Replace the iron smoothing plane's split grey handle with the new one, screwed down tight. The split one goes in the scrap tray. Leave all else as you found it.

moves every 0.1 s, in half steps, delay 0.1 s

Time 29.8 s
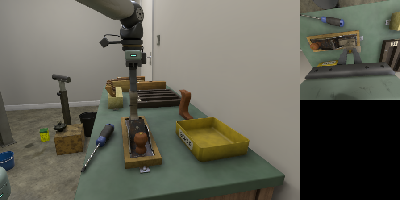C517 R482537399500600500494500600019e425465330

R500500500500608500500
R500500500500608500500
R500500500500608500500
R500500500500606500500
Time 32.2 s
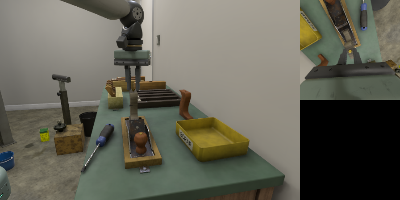C517 R482537399500600500403500524019e410464347

R500500500500562500500
hold
R500498500500502500500
R500500500500500500481
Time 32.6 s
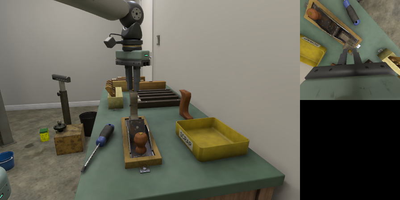C517 R482537399500600500418500558019e408465350

hold
hold
hold
R500500500500494500500
R500500500500458500500
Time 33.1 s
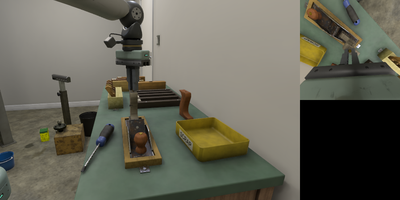C517 R482537399500600500418500558009e408465350

R500500500500420500500
R500500500500406500500
R500500500500404500500
R500500500500402500500
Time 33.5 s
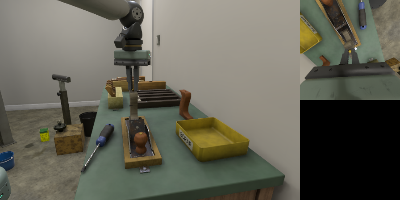C517 R482537399500600500401500511009e409464348

R500500500500402500500
R502500499500404500500
R502500499500404500500
R502500499500404500500
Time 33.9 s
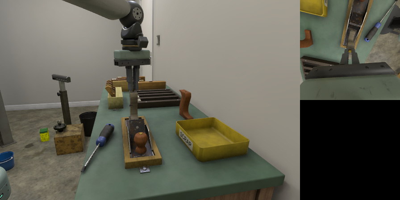C517 R482537399500600500420500440009e412464345

R500500500500402500500
R500500500500402500500
R500500500500404500500
R500500500500404500500
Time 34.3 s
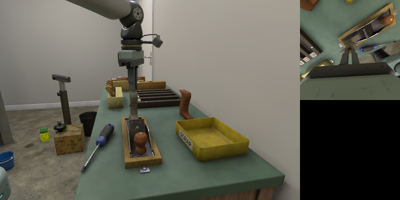C517 R482537399500600500483500402009e414463342

R500500500500402500500
R500500500500402500500
R500500500500404500500
R500500500500404500500
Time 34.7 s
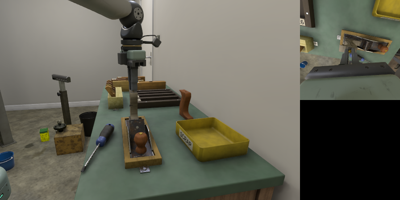C517 R482537399500600500555500416009e416463339

R500500500500410500510
R500500500500444500500
hold
hold
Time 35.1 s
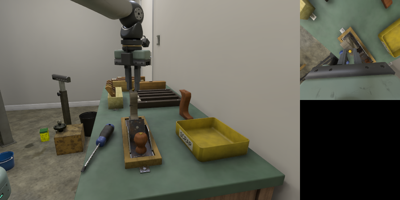C517 R482537399500600500593500463019e418464337

R500500500500504500500
R500500500500526500500
R500500500500552500500
R500500500500562500500
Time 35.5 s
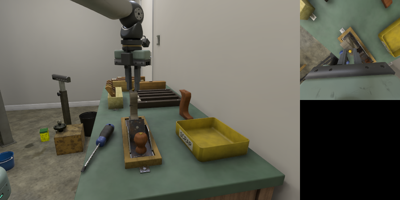C517 R482537399500600500590500456019e418464337

R500500500500558500500
R502500499503534497500
R501500502507510492500
R501502502512502486500
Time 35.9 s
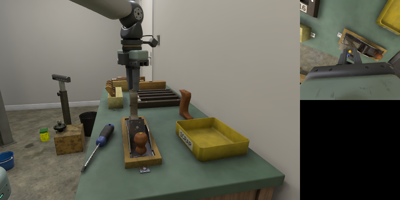C517 R482537399501600501566500425019e416463338

R504502505518500481500
R505500503523500474500
R503498503524500473500
R501496502524500473500
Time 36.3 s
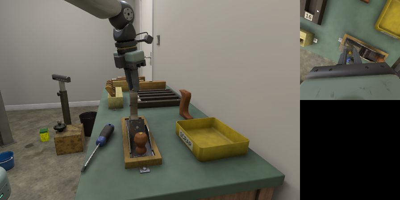C517 R483538400516598514566500424019e409458332

R504498502524500473500
R501498502523500474500
R500496500520500477500
R500498500515500483500
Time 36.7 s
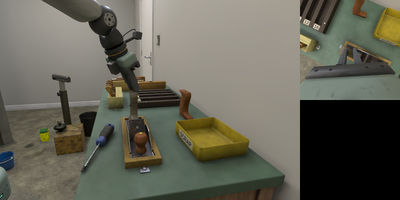C517 R484537400535588531566500424019e400454325

R500500500510500490500
hold
hold
hold
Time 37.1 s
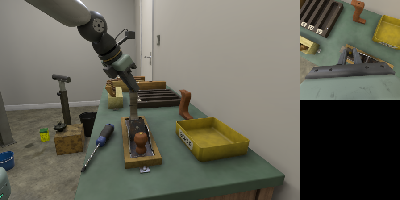C517 R483537400543582538566500425019e396453322

R500500500499500498481
hold
hold
hold
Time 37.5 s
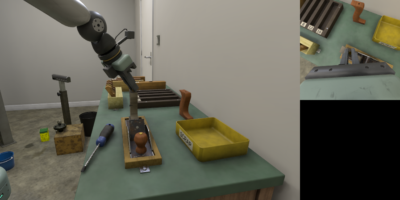C517 R484537400544582537566500425009e396453322

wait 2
R500498500
R500494500
R500494500
R500494500
hold
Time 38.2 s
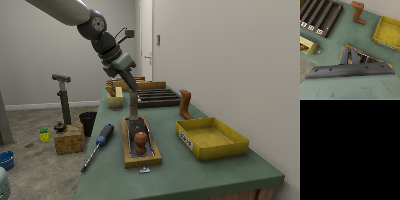C517 R484536400544582537566500425009e396453322

hold
hold
R500488500
R500470500
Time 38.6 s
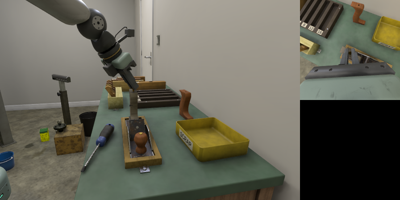C517 R484536400544582537566500425009e396453322

R500448500
R500432500
R500422500
R500420500
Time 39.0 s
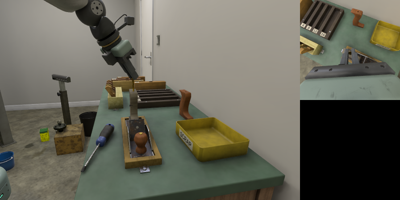C517 R484525400544582537566499425009e393452320

R500420500
R508424504
R539452520
R574484538501502502500
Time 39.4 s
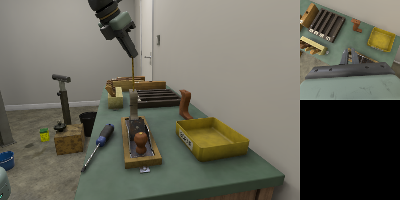C517 R484507400543582537566500425009e391452318

R594502547500504500500
R596506549502504499500
R594508547502504499500
R596510546502504499500
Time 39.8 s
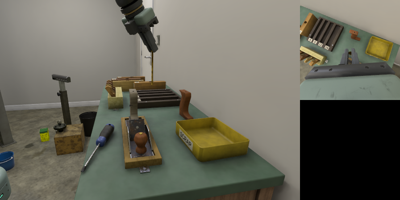C517 R503505410544582536564500423009e408457330

R596510549502504499500
R593508549500504497500
R585508545500504497500
R574508538
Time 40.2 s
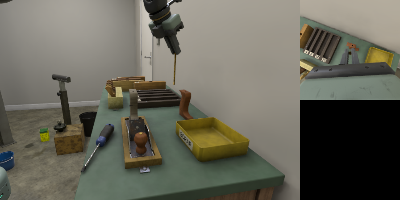C517 R524508420545582535562500421009e428472344

R548516525502502499500
R522526511
R505516503
R503506500
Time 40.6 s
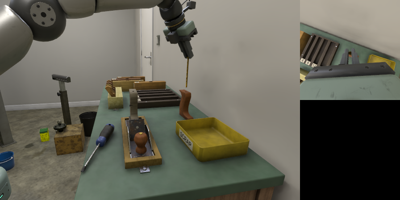C517 R535512426546582534560500420009e439486352

hold
hold
hold
R497504500
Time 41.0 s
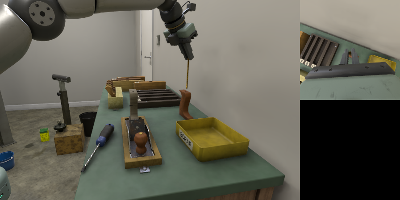C517 R535513426546582535560500420009e439486352

R496508498
R497508500
R497508500
R497510500
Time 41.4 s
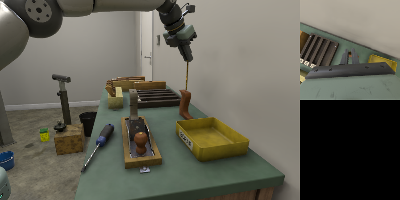C517 R535515426546582535560500420009e438485351

R497510500
R500510500
R500508500
R500506500
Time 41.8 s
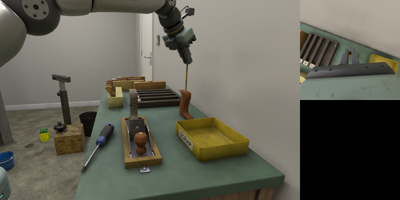C517 R534517426546582535560500420009e437483351

hold
hold
R500510500
R500524500
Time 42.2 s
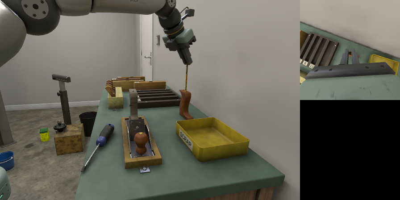C517 R534518426546582535560500420009e437483351

R502534499
R502540499500500503500
R501546502
R501550502
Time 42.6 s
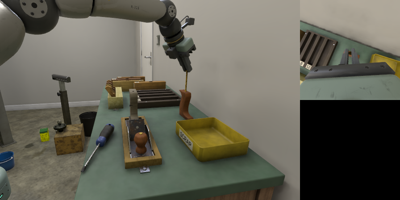C517 R535526426545582534560501420009e437483350

R500552500
R502552499
R500548500
R499538498
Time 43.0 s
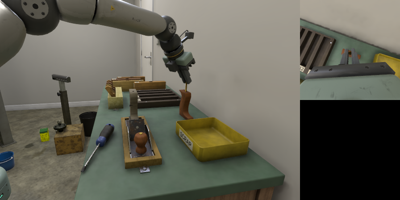C517 R535537426545583534560501420009e437483350

R499526498
R500518500500500500521
hold
R500502500
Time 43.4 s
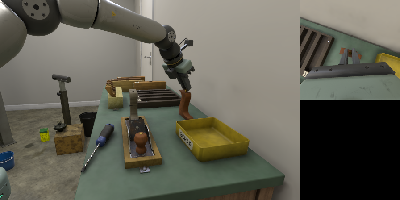C517 R535543426545582534560501420027e437484350

hold
hold
hold
R500488500500500500520
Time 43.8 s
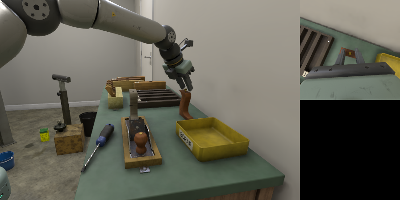C517 R535543426545582534560501420030e438484350

R500472500
R495448497500496500500
R487436493502492499500
R471452483506482498500
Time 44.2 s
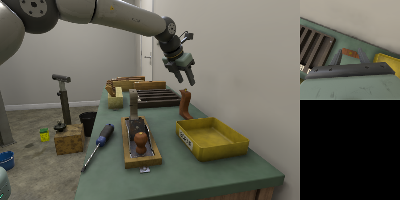C517 R534535425544582536562501421050e437482349

R453480474509470498500
R447494469510466497500
R445498470510466497500
R443502471510464497500
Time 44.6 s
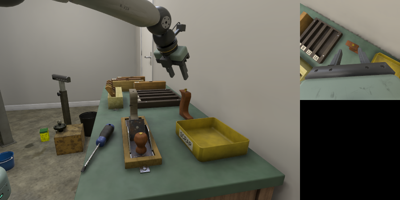C517 R524530420537578550578504437050e432472337

R445500470510464497500e486472434
R445500470510466497500
R445502470510466497500
R445502467509464495500
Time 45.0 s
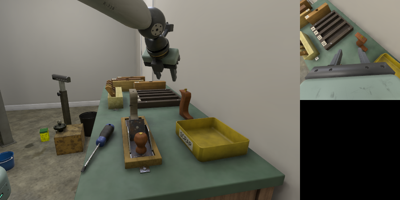C517 R511530413524573564592505460050e429466322

R444500468509464495500
R444500468510466497500
R444500465510466497500
R444500465510464497500
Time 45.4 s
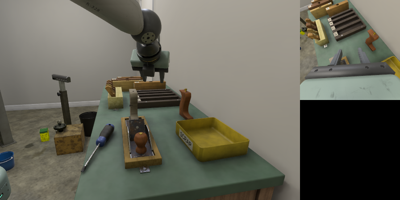C517 R498530406508567574599503486050e427463308

R444502465509464498500
R447506469509466498500
R452512475509470498500
R467530491506480498500
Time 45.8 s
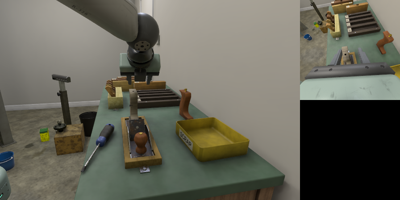C517 R486531398490562578599501512050e427463299

R481548508502490499500
R489556519
R497554518
R498544514
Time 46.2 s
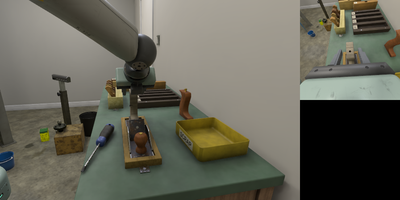C517 R482541400485560578598500519050e432467296

R498530510
R498516504
R500504500
hold
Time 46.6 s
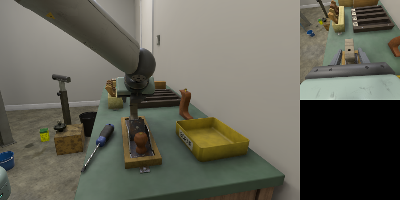C517 R482547402485560578598500519050e436470297

R500500500500500500460
R500500500500500500460
R500500500500500500460
hold
hold
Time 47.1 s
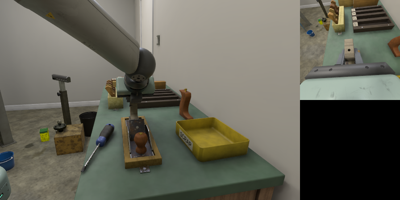C517 R482547402485560578598500519024e436470297

hold
R500488500
R500474500
R500452500
R509436498500502500500
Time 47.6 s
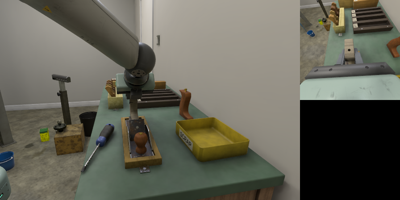C517 R482543402485561578598500519025e435469297

R537442486500510500500
R571458474501520502500
R592478465501528502500
R598494462502530499500
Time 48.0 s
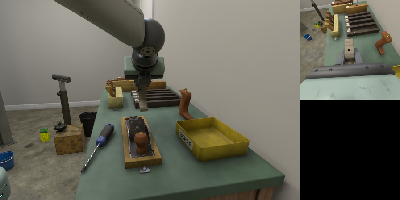C517 R493532398493560579600500508025e430466297

R602500461502532499500
R604500460500532500500
R601500460500532500500
R601500460499532498500
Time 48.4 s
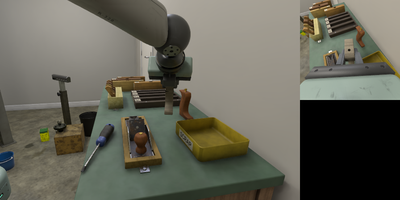C517 R516531389512560579599500484025e434469297

R601500460499532498500
R598502460500530500500
R584518464500526500500
R564532474502520499500
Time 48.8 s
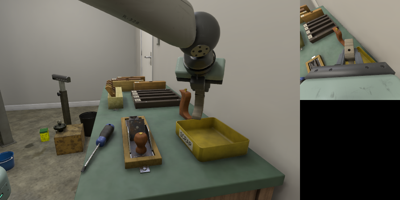C517 R538532380530561574592500462025e440473298

R536532487502512499500
R511528494
R498516501
hold
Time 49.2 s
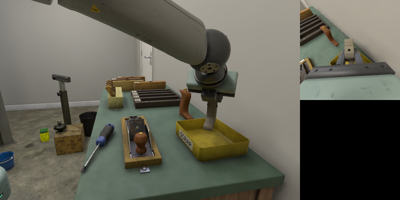C517 R544539377536560572589500455025e445477298

hold
hold
R500512500
R500528500
R500544500
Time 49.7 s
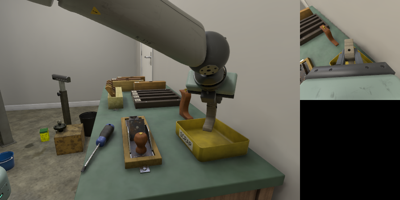C517 R544540377536560572589500455025e445478298

R499552498
R500544497
R500530500
R498516501
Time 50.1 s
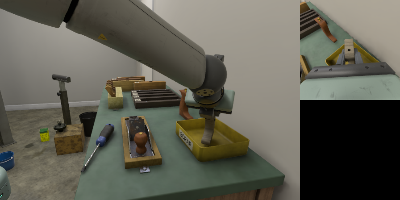C517 R544550377536560572589500455025e449482295

R500510500498500501526
hold
hold
hold
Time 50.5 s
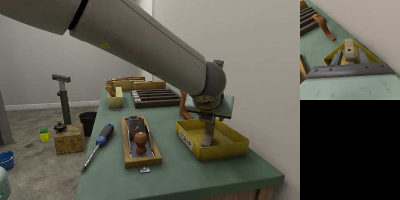C517 R544553377536560571589500455051e450483295

hold
hold
R497486497
R496470495
R494446489
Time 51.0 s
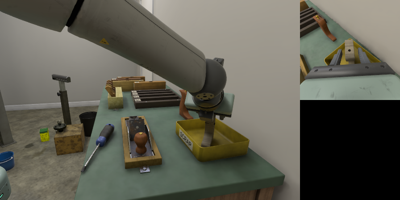C517 R544551377536560571589500455051e449482296

R491428489500502500540
R484436515494512502500
R480460549489524509500
R476480573486530511500
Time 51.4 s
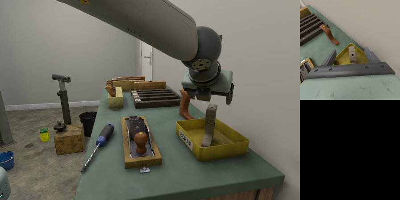C517 R541538378539563567586501449091e442474299

R476492576485532510500
R475496581488534507500
R475496584492536506500
R476494586496536501500
